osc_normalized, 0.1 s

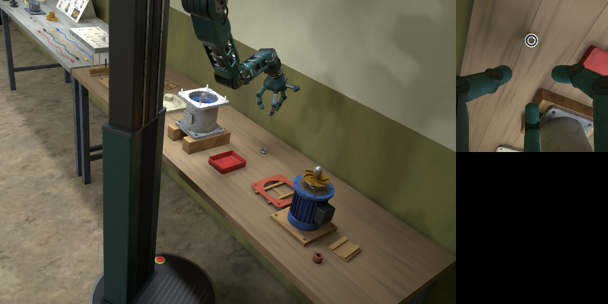R 218 517 212, 0 0 -100, -60 -80 0, 52, tips 0 -34 153, 29 17 152, -30 17 153. Base. Camera 548 -1179 986, -24 83 -51, 93 35 13

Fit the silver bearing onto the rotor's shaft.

[0.000, 0.000, -0.013, 0.000, 0.000, 0.000, 0.30, 0.000, 0.000, 0.000, 0.000, 0.000, 0.000, 0.000, 0.000, 0.000, 0.000, 0.000, 0.000]
